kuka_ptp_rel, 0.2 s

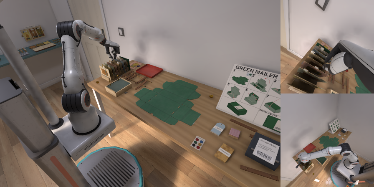R joints -41 28 85 -50 51 51, 641 410 177, 0 0 -100, 100 -3 0, 0, tips 21 51 177, 23 81 178, 9 62 105, -14 57 94, -30 55 84. Torso joints 477. Base. Camera -144 -701 749, 55 58 -60, 66 -74 -10

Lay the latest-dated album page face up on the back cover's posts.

PTP_REL {A1 0.04, A2 0.82, A3 1.07, A4 -0.68, A5 -1.81, A6 2.14}
GRIP(0.3)
